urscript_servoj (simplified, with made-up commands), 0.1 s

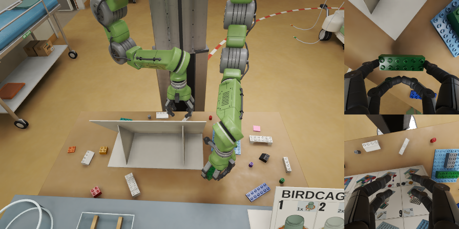R joints -42 -47 41 112 129 136 101, 231 -66 160, 0 0 -100, 35 94 0, 43, tips 19 -30 146, 18 29 146, -18 29 146, -18 -30 146. L joints -22 2 32 54 147 106 104, 486 36 58, 1 -1 -100, -44 90 -1, 89, tips 18 52 146, 18 -53 146, -18 -6 140, -18 6 140. Torso joints 799. Base. Camera 842 -151 802, -68 5 -73, 15 99 -7
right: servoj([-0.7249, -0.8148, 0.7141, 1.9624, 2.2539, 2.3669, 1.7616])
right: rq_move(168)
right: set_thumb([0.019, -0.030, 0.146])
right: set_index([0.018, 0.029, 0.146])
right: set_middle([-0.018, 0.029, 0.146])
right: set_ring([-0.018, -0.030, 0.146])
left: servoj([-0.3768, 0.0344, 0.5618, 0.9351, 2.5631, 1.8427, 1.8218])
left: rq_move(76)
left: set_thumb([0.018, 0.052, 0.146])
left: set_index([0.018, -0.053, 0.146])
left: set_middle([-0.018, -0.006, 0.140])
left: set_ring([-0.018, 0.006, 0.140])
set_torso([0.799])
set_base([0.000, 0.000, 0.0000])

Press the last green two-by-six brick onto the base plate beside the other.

right: rq_move(169)
right: set_index([0.018, 0.030, 0.146])
left: servoj([-0.3705, -0.0640, 0.6369, 0.9746, 2.5426, 1.8773, 1.4152])
left: rq_move(106)
left: set_thumb([0.018, 0.020, 0.142])
left: set_index([0.018, -0.007, 0.137])
left: set_middle([-0.018, 0.001, 0.136])
left: set_ring([-0.018, -0.001, 0.136])
